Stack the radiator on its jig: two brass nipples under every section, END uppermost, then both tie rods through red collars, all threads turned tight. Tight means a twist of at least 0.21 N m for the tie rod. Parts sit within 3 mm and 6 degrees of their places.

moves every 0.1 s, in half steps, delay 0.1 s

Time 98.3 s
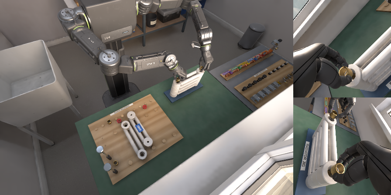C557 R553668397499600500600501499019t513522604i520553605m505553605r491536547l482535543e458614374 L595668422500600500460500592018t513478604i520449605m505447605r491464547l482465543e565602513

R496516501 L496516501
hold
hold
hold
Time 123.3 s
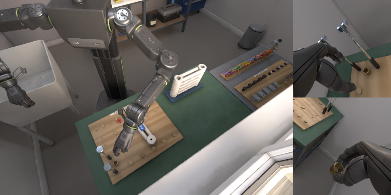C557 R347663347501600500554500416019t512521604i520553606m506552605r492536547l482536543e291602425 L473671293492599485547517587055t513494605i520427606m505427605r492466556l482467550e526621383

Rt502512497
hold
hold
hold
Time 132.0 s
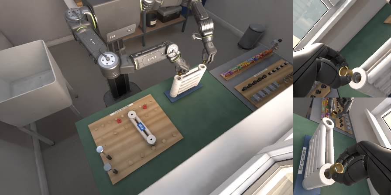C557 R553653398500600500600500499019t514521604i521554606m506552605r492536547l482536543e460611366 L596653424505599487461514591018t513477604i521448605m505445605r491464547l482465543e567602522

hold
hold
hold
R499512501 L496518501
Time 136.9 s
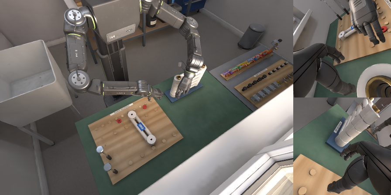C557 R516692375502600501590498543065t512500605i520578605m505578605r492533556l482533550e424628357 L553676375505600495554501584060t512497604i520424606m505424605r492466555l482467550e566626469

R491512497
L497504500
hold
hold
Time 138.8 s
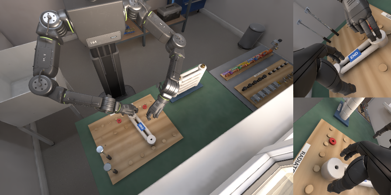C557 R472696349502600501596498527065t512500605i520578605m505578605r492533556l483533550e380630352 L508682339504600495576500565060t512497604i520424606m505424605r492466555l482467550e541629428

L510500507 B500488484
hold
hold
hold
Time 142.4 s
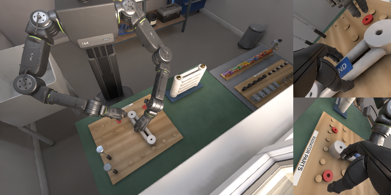C557 R460696344502600501598498521065t512500605i520578605m505578605r492533556l483533550e367630352 L495706332504600494580500561047t513489605i520430605m506430605r492466553l482467548e524639416

L499448504499498499500r500500498
L506418511499494499500t501475495r500500498l500500498e540462513
L516396521500488500500e553452526
L533390538500476500500r500500498l500500498e564448546
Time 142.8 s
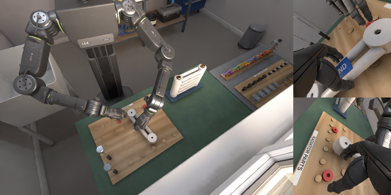C557 R460696344502600501598498521065t512500605i520578605m505578605r492533556l483533550e367630352 L495698333505600494578500562047t513490605i520430606m505430605r492466551l482467546e527637418

L548392554501466501500e569448567
L559396565501458501500e568448579
L563396570501456501500r500499498l500499499e562446585
L566400572501454501500e554446585
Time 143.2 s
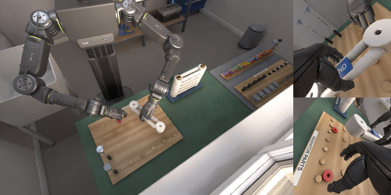C557 R460696344502600501598498521065t512500605i520578605m505578605r492533556l483533550e367630352 L504680341506600495565500576047t513490605i520430606m505430605r492466549l482467544e539628428

L568404574501454501500e547444590
L571410577500454500500e538444590
L574418579500454500500e531444594
L578428583500454500500e524444599
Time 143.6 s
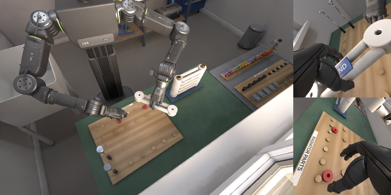C557 R460696344502600501598498521065t512500605i520578605m505578605r492533556l483533550e367630352 L516665353507600497542500591047t513490605i520430606m505430605r492465548l482466544e548618444

L581440586501452501500e516446599
L584450586501452501500e510440602
L586460589501452501500
L589468592500454500500
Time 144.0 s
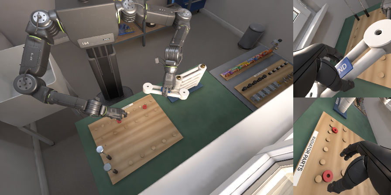C557 R460696344502600501598498521065t512500605i520578605m505578605r492533556l483533550e367630352 L530656368507600499515500599047t513490605i520430606m505430605r492465548l482466544e551609461

L591478596501454499500
L591484596501454499500
L591490599501454499500t500475495r499499499l500499499
L591490599500454500500
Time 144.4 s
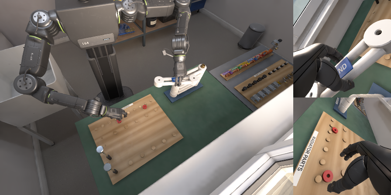C557 R460696344502600501598498521065t512500605i520578605m505578605r492533556l483533550e367630352 L546653384507600501488500599047t513490605i520430606m505430605r492465548l482466544e549598479

L591492599500454500500
L592490597500454500500
L589492595501456499500
L576492582501462499500
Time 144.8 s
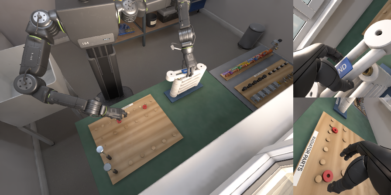C557 R460696344502600501598498521065t512500605i520578605m505578605r492533556l483533550e367630352 L562652400506600502462500592047t512490605i520430606m505430605r491464547l482465543e544588492

L558494564501470499500
L535492539
hold
hold
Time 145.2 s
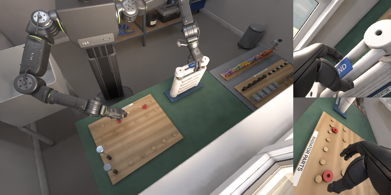C557 R460696344502600501598498521065t512500605i520578605m505578605r492533556l483533550e367630352 L572652410506600504448500585047t512490605i520430606m505430605r491464547l482465543e540583497

hold
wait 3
L493496502
L493496502500498500500
hold
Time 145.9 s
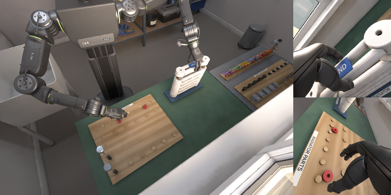C557 R460696344502600501598498521065t512500605i520578605m505578605r492533556l483533550e367630352 L572652410506600504447500585047t512490605i520430606m505430605r491464547l482465543e539582498

L496494501
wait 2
L500510497500504500500
L504524496501506499500
L504530496
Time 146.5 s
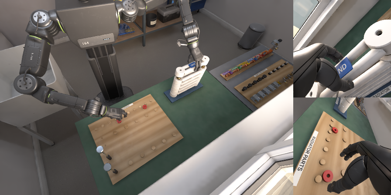C557 R460696344502600501598498521065t512500605i520578605m505578605r492533556l483533550e367630352 L572652410506600504447500585047t512490605i520430606m505430605r491464547l482465543e540583498

L501526499
L497520500
L496516501
L496508501
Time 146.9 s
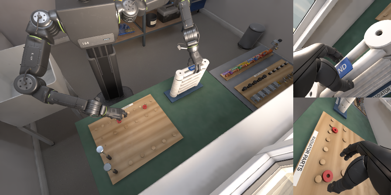C557 R460696344502600501598498521065t512500605i520578605m505578605r492533556l483533550e367630352 L573658410506600504449499586047t512490605i520430606m505430605r491464547l482465543e541584495

hold
hold
hold
L497490503
L497476503
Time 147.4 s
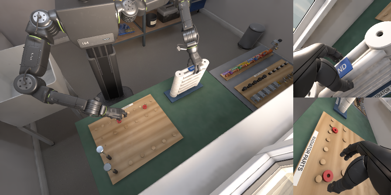C557 R460696344502600501598498521065t512500605i520578605m505578605r492533556l483533550e368630352 L573659410507600504449500586046t511489605i520431606m505430605r491464547l482465543e542585495

L499464501
L496458501
L494468500t503475494r500499500
hold
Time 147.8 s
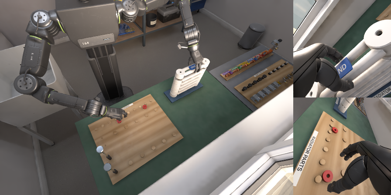C557 R460696344502600501598498521065t512500605i520578605m505578605r492533556l483533550e367630352 L573655410506600505449499586047t511490605i520431606m505430605r491464547l482465543e541583496

hold
hold
hold
hold
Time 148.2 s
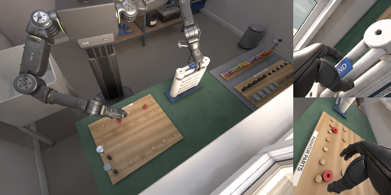C557 R460696344502600501598498521065t512500605i520578605m505578605r492533556l483533550e367630352 L573653409506600505449499586047t513490604i520430606m505430605r491464547l482465543e540583496

L497506503497502500500
L499518504497504500500
L499524504
L499522501499502499500
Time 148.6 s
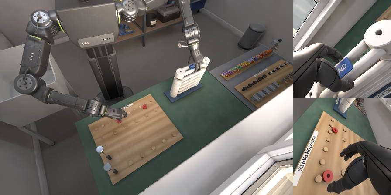C557 R460696344502600501598498521065t512500605i520578605m505578605r492533556l483533550e367630352 L573655410506600504450500586047t513490604i520430606m505430605r491464547l482465543e540583496

L497516500
L496514501
Lt500475495m501513497
L496508501
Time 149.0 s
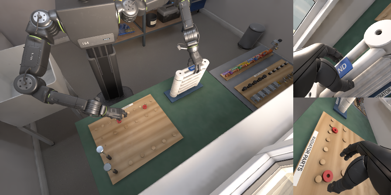C557 R460696344502600501598498521065t512500605i520578605m505578605r492533556l483533550e367630352 L573658410507600503450501587046t513489604i520430606m505430605r491464547l482465543e541584496

hold
hold
hold
hold
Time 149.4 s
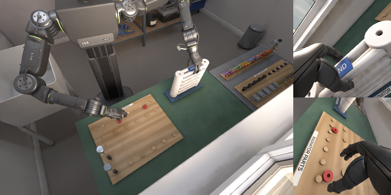C557 R460696344502600501598498521065t512500605i520578605m505578605r492533556l483533550e368630352 L573659410507600503450501587046t512489604i520431606m506431605r491464547l482465543e541584495

hold
hold
hold
hold
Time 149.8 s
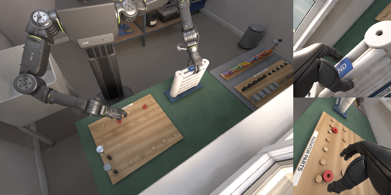C557 R460696344502600501598498521065t512500605i520578605m505578605r492533556l483533550e368630352 L573659410507600503450501587046t512489604i520431606m506431605r491464547l482465543e541584495

hold
hold
hold
L497490500
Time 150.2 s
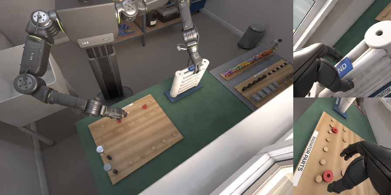C557 R460696344502600501598498521065t512500605i520578605m505578605r492533556l483533550e368630352 L573659410507600503450501587046t512489604i520431606m506431605r491464547l482465543e541584495

L497476500
L497464500
L496458501
L494468503e496500507
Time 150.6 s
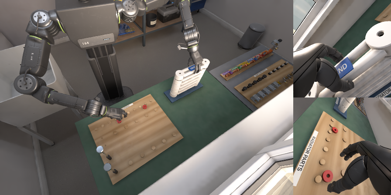C557 R460696344501600501598498521065t512500605i520578605m505578605r492533556l483533550e368630352 L574657409507600503450501587047t512490604i520431606m506430605r491464547l482465543e541584496

hold
Lt503475495m499513497
hold
hold
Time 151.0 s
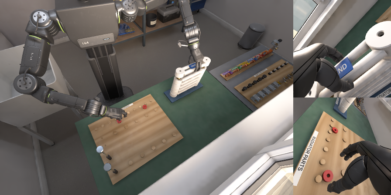C557 R460696344502600501598498521065t512500605i520578605m505578605r492533556l483533550e367630352 L573653410507600503450501587047t512490604i520431606m506430605r491464547l482465543e540583497

hold
L496504501499498501500
L497514503499494504500
L499522501
